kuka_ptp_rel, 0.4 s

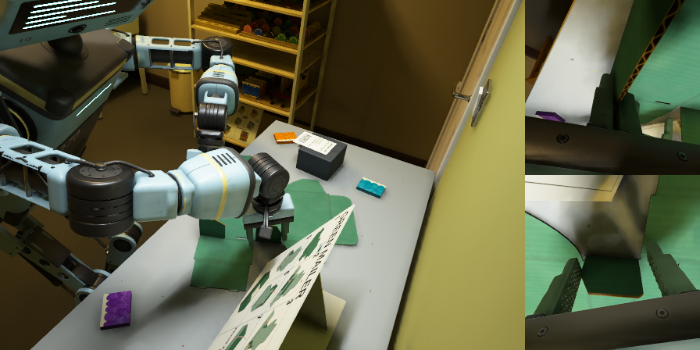R joints 129 26 -109 73 -77 69 -65, 634 -155 36, 7 13 -99, -94 -32 -11, 69. L joints 120 23 -97 107 -93 51 -3, 461 -55 43, 4 -53 -85, 100 6 1, 3. Torso joints 341. Base. Camera 659 -774 705, -6 79 -62, 99 14 7

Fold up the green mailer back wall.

R: PTP_REL {A1 3.44, A2 2.07, A3 -0.18, A4 4.44, A5 3.41, A6 3.67, A7 0.10}
R: GRIP(68.5)
L: PTP_REL {A1 0.06, A2 -0.01, A3 0.04, A4 0.06, A5 -0.02, A6 0.06, A7 0.09}
L: GRIP(0.0)
